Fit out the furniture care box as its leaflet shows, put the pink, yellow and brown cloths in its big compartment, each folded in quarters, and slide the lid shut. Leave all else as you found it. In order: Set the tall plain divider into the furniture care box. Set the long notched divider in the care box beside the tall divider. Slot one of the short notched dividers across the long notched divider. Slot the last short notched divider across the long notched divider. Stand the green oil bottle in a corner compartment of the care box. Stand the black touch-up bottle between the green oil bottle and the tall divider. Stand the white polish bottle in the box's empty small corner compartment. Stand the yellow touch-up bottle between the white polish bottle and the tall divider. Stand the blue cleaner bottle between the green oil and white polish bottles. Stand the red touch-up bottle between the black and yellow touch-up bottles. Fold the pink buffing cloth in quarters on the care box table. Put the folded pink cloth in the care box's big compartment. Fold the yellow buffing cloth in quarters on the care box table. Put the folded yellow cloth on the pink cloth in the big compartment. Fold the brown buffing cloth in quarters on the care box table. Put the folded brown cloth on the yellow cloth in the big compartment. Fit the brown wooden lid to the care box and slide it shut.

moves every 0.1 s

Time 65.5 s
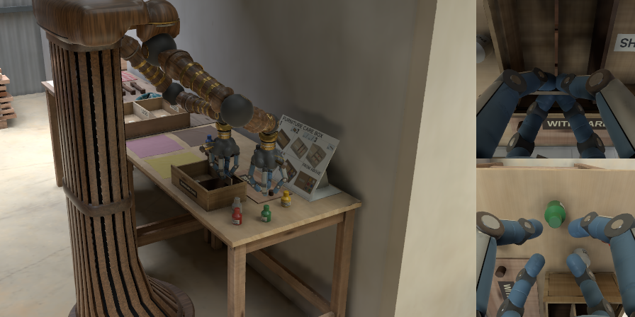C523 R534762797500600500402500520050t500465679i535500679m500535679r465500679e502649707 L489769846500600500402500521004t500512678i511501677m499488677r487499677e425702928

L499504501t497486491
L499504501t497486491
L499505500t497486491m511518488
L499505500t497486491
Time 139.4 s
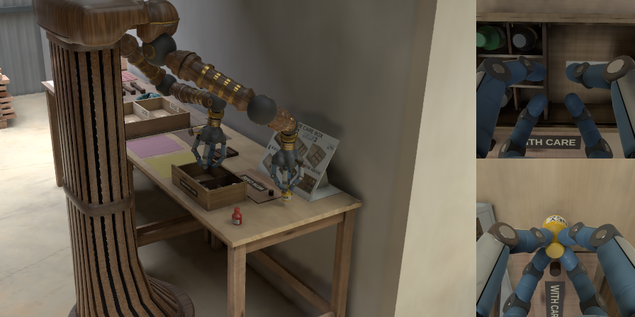C523 R556774831500600500402500520018t500481678i518499678m500519679r480500679e524660742 L469762863485598489403487521043t500531679i531500679m500469679r469500679e414697948

R493478503t499512494 L497500552e476489532
R490475504t499512494 L496500552501500499500e476488530
R491475504t499512494 L496500552502500498500e476487528
R490476504 L497501552502500498500e476487526
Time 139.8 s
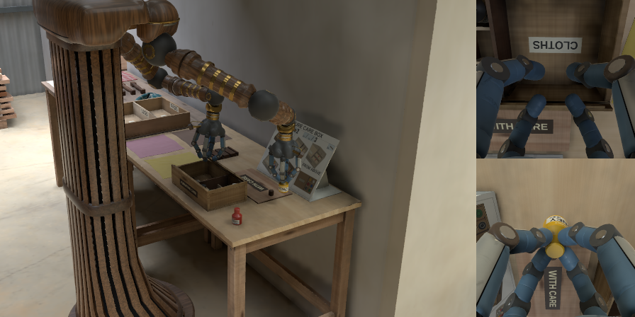C523 R553764833500600500402500520018t500481678i518499678m500519679r480500679e525655740 L468762886488599491403490520044t500532679i532500679m500468679r468500679e402692961

R490476504 L497500552502500499500e477486525
R483482506501500499500 L497500552502500499500e477486523
R474490509501500498500 L498500552502500498500e476485522
R468494510502500497500 L497500552502500498500e476485520
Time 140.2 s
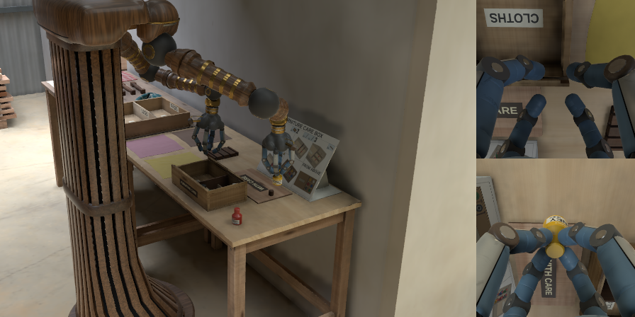C523 R545758836503600501402502520018t500481678i518499678m500519679r480500679e525652738 L467763909490599493402492520044t500532679i532500679m500468679r468500679e390686972

R467495511502500497500 L497500552502500498500e477485518
R468495510502500497500 L497501552501500498500e478486516
R468495511502500497500 L497501552501500498500e479486515
R468495510502500497500 L497500552502500498500e480486514
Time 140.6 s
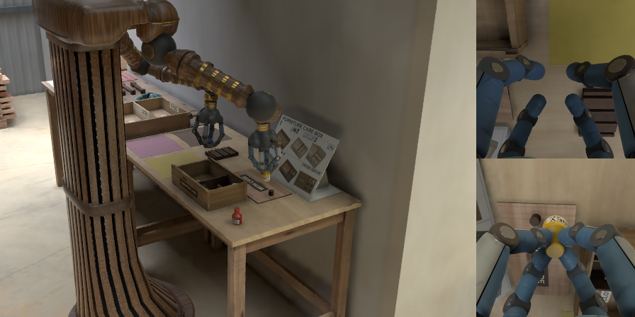C523 R531756840508600505402507520018t500481678i518499678m500519679r480500679e523655737 L466763931493600495402494520044t500532679i532500679m500468679r468500679e379680979

R468495510502500497500 L497500551502500498500e481487512
R469495510502500497500 L497500552502500498500e482487510
R468495510502500497500t499512493i484500491 L497500551501499498500e484488509
R468495510502500498500 L497500552502499498500e486488508
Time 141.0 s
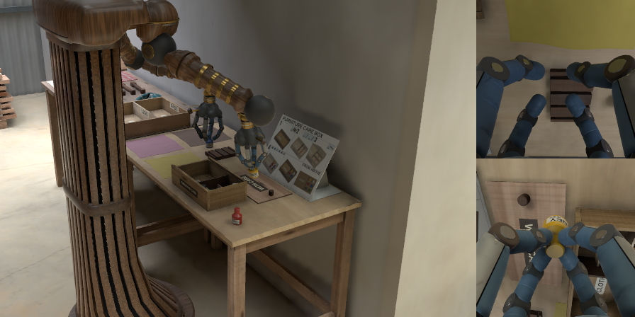C523 R518754844512599508403510521018t500481678i518500678m500519679r480500679e522659738 L465764954496600497402496520044t500532679i532500679m500468679r468500679e370674984

R469495510502500498500 L498500551502500498500e488489507
R469496510502500497500 L498500552502500498500e489490506
R468496509502500497500 L497501551502500498500e490490506
R468495510502500497500t499512494 L497500551502500498500
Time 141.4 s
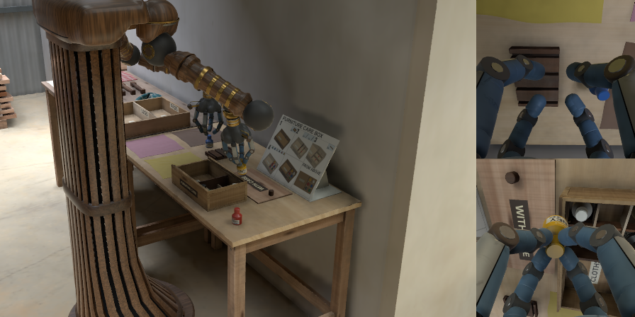C523 R504752849516598511403514521018t500481678i518500678m500519679r480500679e521665741 L464764977498600499402498520044t500532679i532500679m500468679r468500679e364669987

R469495510502500497500t499512494 L498500550501500497500
R475498507502500498500t499512493i484499491m500483490 L498504540501500498500
R482502505502500498500t499512493 L498509527
R487504503502500499500t499512493 L500511519
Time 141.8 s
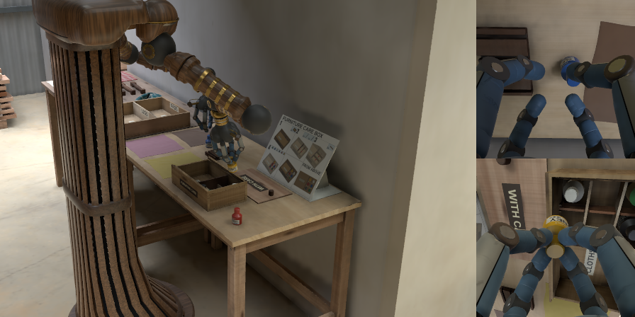C523 R495752852520597514404517522018t500481678i518500678m500519679r480500679e520670746 L463767993500600499402500520044t500532679i532500679m500468679r468500679e362668987

R488504502503500499500t499512494 L500511518
R487504502503500499500t499512494 L500511519e508500500
R487504502503500499500t499512493 L500511518
R491502502t499512493 L499507512
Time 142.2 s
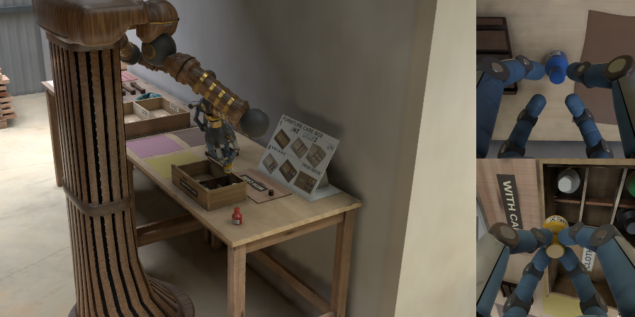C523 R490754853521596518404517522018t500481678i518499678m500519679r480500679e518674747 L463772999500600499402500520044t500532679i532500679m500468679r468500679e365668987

Rt499512493 L499502504
Rt499512493
Rt499512493i484500491
Rt499512493
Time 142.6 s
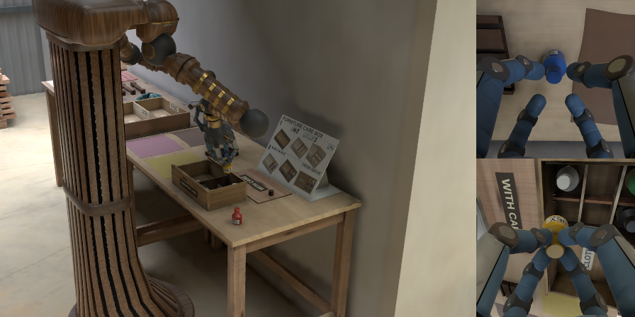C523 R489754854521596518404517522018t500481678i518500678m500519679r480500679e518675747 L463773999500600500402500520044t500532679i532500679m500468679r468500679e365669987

Rt499512493
R500500498t499512493 L500499498
R501501498t499512493 L500498498
Rt499512494 L500498498
R500500498t499512494
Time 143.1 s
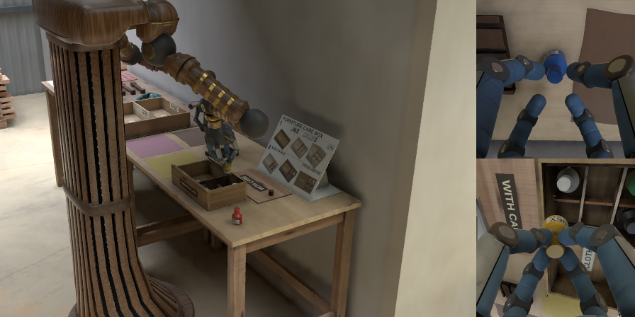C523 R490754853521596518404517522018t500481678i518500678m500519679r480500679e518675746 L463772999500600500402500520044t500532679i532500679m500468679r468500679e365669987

Rt499512493
Rt499512493
Rt499512493 L500500499
R499502500503500501500t499512493 L500503499
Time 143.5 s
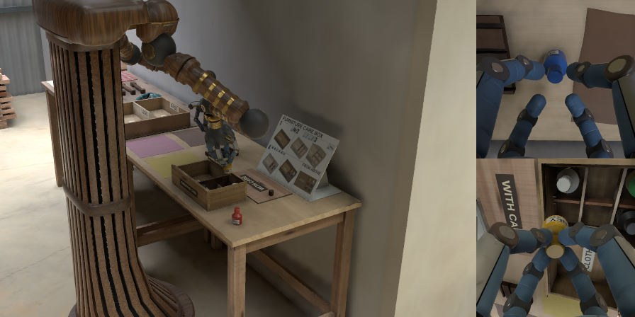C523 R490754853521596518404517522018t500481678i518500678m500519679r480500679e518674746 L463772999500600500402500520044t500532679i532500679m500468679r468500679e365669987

R499505500505499503500t499512493 L500505498
R499505499506498504500t499512493 L499506498
R499506499506498503500t499512493 L499506499
R499508499t499512493 L499506499
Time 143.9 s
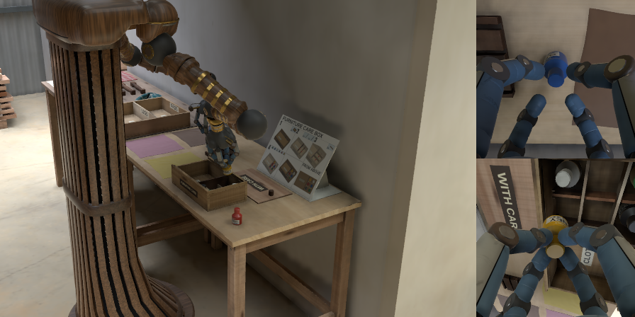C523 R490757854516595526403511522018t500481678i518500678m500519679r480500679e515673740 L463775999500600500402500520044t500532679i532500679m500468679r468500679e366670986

R499511499t499512493 L499507499
R499512499t499512494m499483491 L500507499
R499512499t499512494 L500507499
R499512499t499510495i487500493m499485492r517500491 L499506499
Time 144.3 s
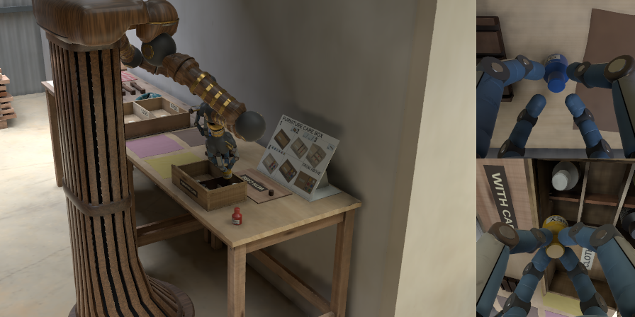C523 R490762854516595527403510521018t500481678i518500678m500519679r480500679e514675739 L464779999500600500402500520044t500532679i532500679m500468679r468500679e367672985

R499512499t499508496i490500495m499488494r514500493 L499506499
R499512499t499508495r515500492 L500506499
R499511499t499509495e495506500 L500505498
Rt499509495 L499503499
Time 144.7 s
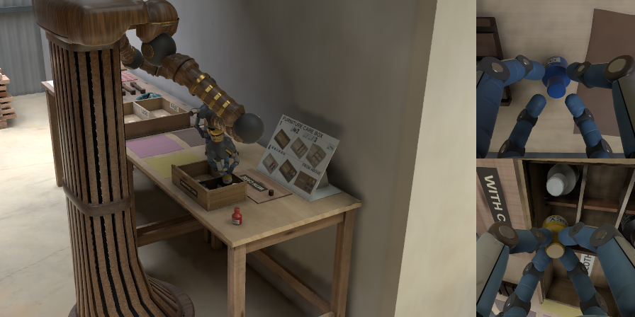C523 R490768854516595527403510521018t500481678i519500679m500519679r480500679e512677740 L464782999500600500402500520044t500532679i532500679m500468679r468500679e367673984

R499501498t499509496
Rt499509496
Rt499509496
Rt499509495
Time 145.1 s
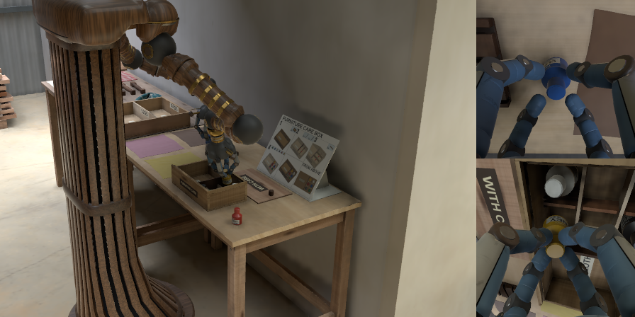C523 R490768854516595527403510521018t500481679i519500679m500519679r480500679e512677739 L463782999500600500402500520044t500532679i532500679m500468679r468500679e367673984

Rt499509495
R499499500t499509495
Rt499508495
Rt499508495
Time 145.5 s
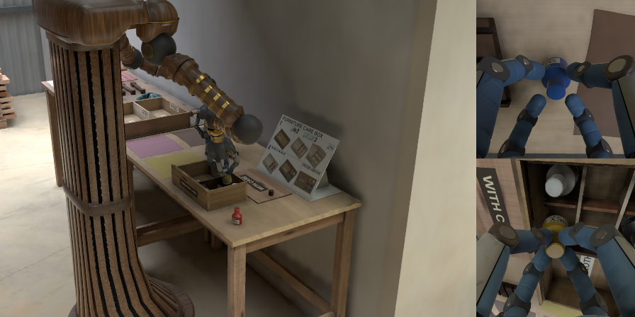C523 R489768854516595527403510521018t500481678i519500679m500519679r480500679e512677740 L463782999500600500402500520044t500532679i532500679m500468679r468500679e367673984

Rt499508495
Rt499509496
Rt499509496 Lt500499500i499500500m500501500r502500500
R500501499t499509496 Lt500495500i494500500m500505500r506500500
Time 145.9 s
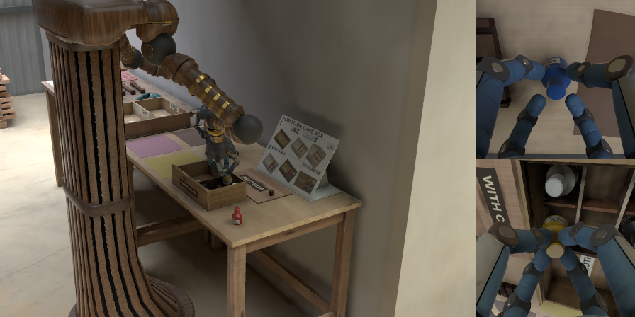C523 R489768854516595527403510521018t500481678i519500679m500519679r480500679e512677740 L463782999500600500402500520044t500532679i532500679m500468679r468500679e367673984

R500503499t499509495
R499504499t499509495 Lt500495500i494500500m500505500r506500500
R499505499t499509495 Lt500495500i494500499m500505500r506500499
R500505499t499508495r515499492 Lt500495500i494500499m500505500r506500499
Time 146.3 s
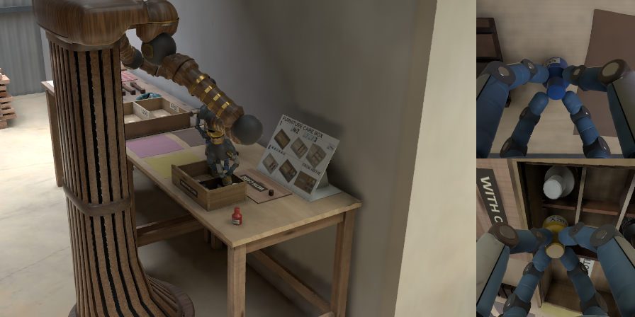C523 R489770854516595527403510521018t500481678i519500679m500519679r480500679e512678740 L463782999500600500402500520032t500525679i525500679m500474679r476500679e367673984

R500505499t499508495 Lt500495500i494500500m500505500r506500500
R499505499t499508495 Lt500495500i495500500m500506500r505500500
R499505499t499509496 Lt500495500i495500500m500506500r502500500
R500505499t499509496 Lt500500499i500500499m500506499r500500499
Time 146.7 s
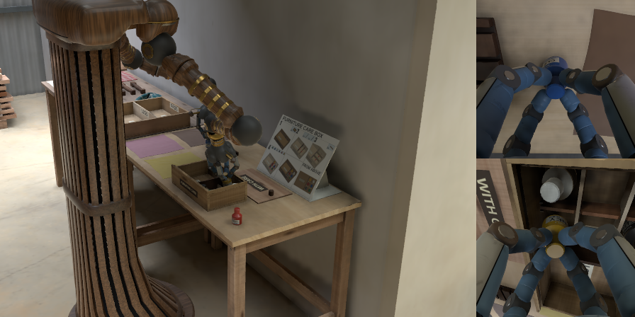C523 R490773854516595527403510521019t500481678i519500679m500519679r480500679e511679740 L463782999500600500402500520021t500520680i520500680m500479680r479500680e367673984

R500505499500500501500t499509496 Lt500496497i493500496m500507496r508500496
R499505499t499509495 Lt500491494i486500492m500512492r516500492
R499505499t499509495 Lt500486493i481499489m500517489r520499489
R499505499t499509495 Li481499490r519499490
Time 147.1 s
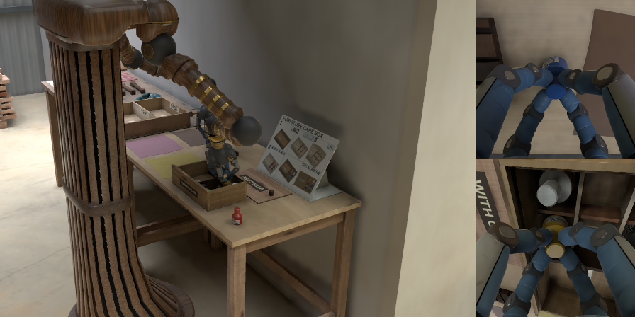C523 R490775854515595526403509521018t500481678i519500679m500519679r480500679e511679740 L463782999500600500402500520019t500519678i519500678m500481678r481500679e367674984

R499505498t499508495 Lt500488494i482500490m500516491
R500505498t499508495r515500492 Lm500517491
R500505499t499509496 Lr519500490
R500504499t499509496
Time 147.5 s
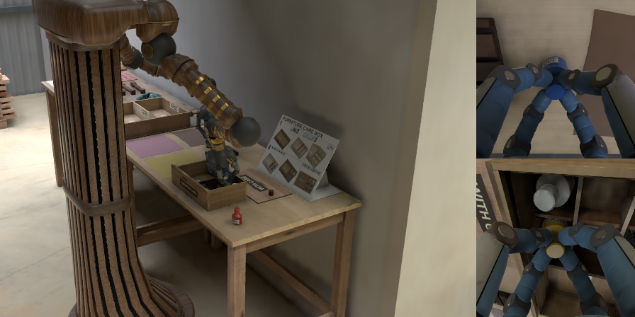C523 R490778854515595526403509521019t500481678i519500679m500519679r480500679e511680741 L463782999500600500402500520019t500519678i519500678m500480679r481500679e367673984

R499504499t499509496m500487493
R499504499t499508495
R499503500t499509495
Rt499508495
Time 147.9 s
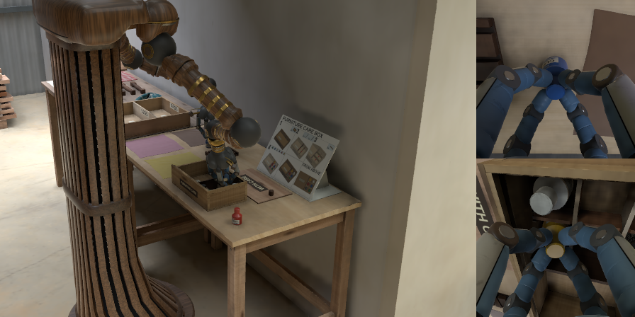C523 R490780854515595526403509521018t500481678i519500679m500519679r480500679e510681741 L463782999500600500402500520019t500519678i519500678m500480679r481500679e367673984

Rt499508496
Rt499508496
Rt499506497i492500496m499490495r511500494
Rt500502499i497500499m500497499r504500499
Rt500499500i501500500m500501500r499500500
Ri501500500m500501500r499500500
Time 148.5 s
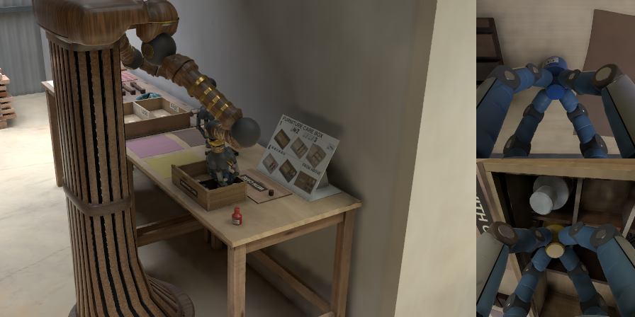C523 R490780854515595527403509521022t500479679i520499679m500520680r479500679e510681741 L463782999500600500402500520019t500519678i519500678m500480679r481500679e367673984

Rt500498499i502500499m500502499r498500499
Rt500498499i502500499m500502499r498500499
Rt500497500i504500500m500504500r496500500 Li482502491m501517491r519501490
Ri503500500m500503500r497500500
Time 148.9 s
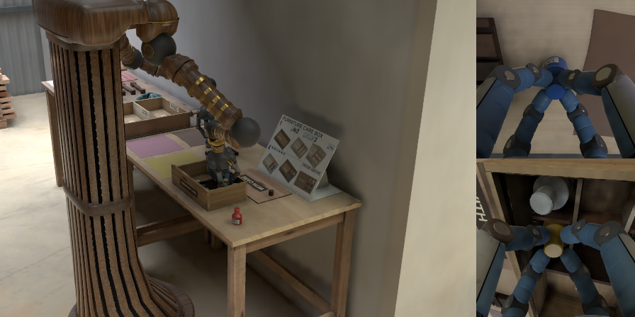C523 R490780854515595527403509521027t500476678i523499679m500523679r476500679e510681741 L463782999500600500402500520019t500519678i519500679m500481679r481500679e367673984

Rt500499500
hold
hold
hold
R500497499 L500494499
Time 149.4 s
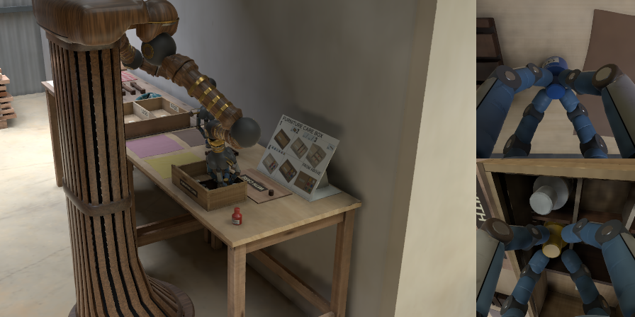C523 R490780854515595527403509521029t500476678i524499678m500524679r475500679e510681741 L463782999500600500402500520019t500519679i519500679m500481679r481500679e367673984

R500495499 L500489499
R499494499 L499487499
R499493499 L499487499e501493504
R499493499 L499487499e502492505
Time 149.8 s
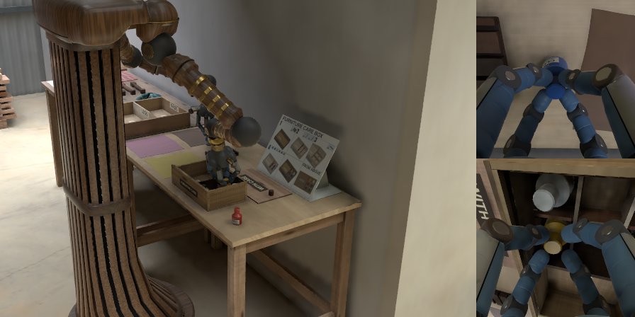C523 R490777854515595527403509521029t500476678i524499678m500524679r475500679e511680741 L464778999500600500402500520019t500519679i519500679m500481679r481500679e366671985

R500494499 L499486499
R500494498i501500500m500501500 L500484494
R499493498 L500481490
R499488498t500499501e500498498 L500479488
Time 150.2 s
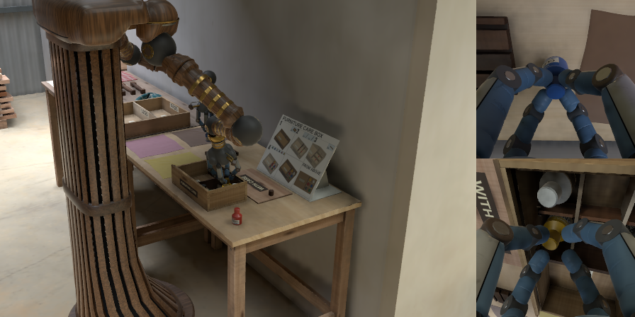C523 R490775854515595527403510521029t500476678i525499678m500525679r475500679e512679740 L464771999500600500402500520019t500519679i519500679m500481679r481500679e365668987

R499483498 L500478488
R499480497 L500479488
R500480497 L500480486
R502483491498501501500 L501484476e503495502
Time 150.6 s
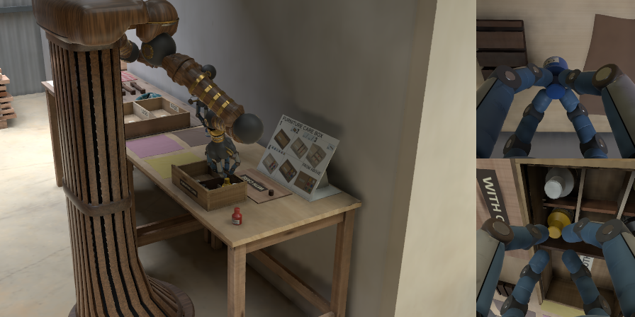C523 R490767853515595527403509521031t500475679i525499678m500525679r475500679e513676738 L464762994500600500402500520019t500519679i519500679m500481679r481500679e363666988

R504485485495501502500 L503489465e506499500
R505486482494500503500 L504491459e508502499
R505488481494499503500t500497500i503501500m500503500r497500500 L505491459
R506494475495500503500t500494500i506501500m500506500r494500500 L505491459
